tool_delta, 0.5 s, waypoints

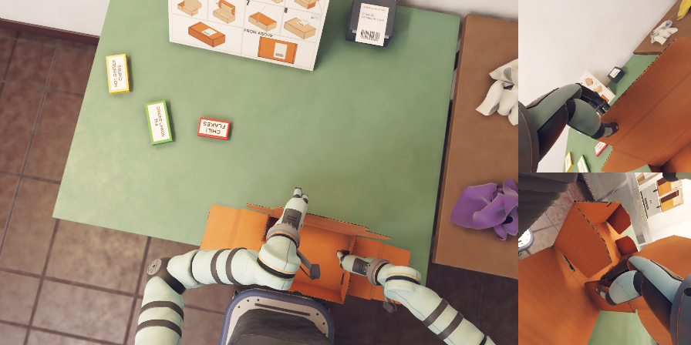R 233 1342 23, 6 95 31, -97 -1 23, 0, tips 15 38 101, 17 48 104, 4 48 104. L 79 1100 122, 6 98 20, -28 21 -94, 22, tips 13 -22 104, 18 -56 105, 3 -57 105. Base. Camera 2160, 0 98 18, 100 0 0

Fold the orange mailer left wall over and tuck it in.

R501500504500501500500t503521488i500480490m500493497 L501501504503499498479t501484496i500513497m500507498 B500500500
